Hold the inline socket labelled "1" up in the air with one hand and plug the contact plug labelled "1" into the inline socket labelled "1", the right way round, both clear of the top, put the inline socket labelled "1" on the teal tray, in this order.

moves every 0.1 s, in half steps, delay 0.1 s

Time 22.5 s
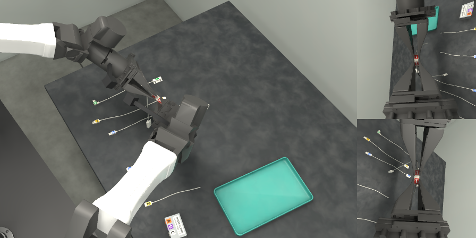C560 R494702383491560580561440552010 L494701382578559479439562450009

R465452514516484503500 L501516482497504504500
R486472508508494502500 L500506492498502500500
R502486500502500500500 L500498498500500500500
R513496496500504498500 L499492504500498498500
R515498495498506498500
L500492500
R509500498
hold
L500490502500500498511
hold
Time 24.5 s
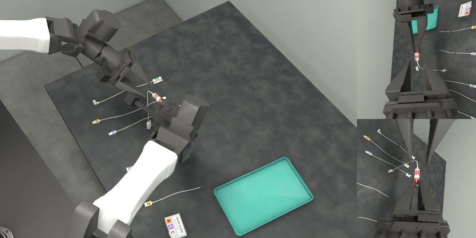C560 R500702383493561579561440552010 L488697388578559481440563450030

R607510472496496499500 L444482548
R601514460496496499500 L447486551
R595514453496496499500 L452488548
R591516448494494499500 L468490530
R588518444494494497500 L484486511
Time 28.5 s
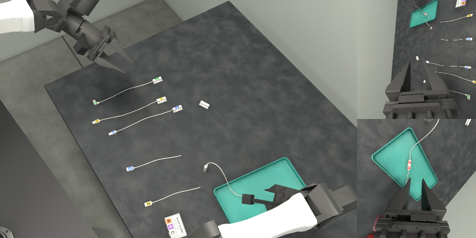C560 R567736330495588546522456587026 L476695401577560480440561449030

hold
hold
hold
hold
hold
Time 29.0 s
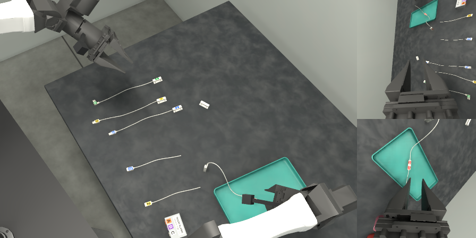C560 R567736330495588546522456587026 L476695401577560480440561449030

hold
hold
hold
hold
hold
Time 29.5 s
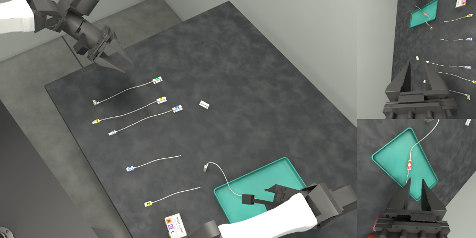C560 R567736330495588546522456587026 L476695401577560480440561449030

hold
hold
hold
hold
hold
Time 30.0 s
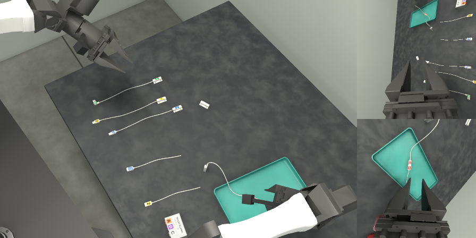C560 R567736330495588546522456587026 L476695401577560480440561449030

hold
hold
L494484499
hold
hold
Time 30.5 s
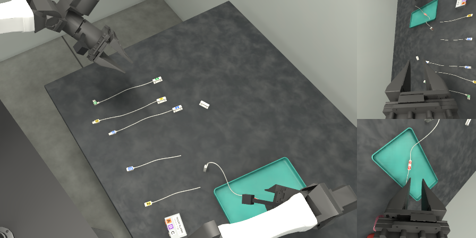C560 R567736330495588546522456587026 L476695401577560480440561449030

hold
hold
hold
hold
hold
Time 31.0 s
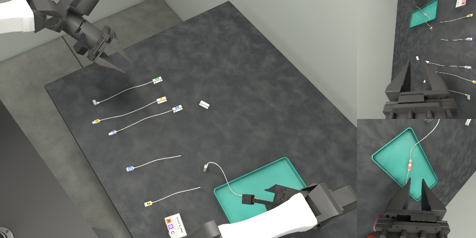C560 R567736330495588546522456587026 L476695401577560480440561449030

hold
hold
hold
hold
hold
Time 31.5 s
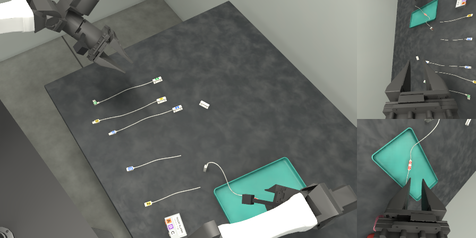C560 R567736330495588546522456587026 L476695401577560480440561449030

hold
hold
hold
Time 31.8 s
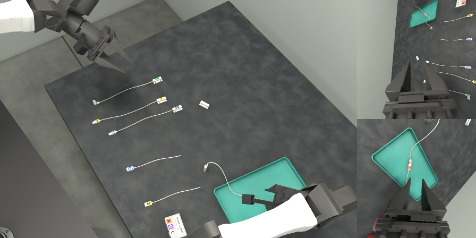C560 R567736330495588546522456587026 L476695401577560480440561449030

hold
hold
hold
hold
L494484499
done
